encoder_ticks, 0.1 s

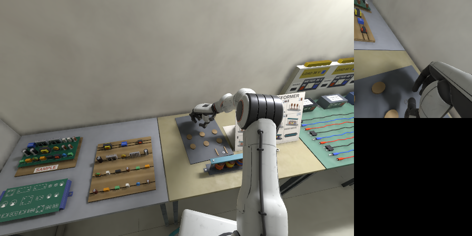R joints -4 55 78 45 47 -109, 740 190 45, -4 6 -100, 52 85 3, 7, tips 24 46 155, 25 88 157, 9 62 105, -14 57 94, -30 55 85. Torso joints 593. Base. Camera 21 175 859, 67 15 -73, 22 -98 0
1998,2676,2933,2561,2578,813,7,24,46,155,25,88,157,9,62,105,-14,57,94,-30,55,85,593,0,0,2048

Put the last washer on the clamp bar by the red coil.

1999,2675,2937,2568,2575,807,7,24,47,155,25,87,157,9,62,106,-14,57,93,-30,55,85,593,0,0,2048
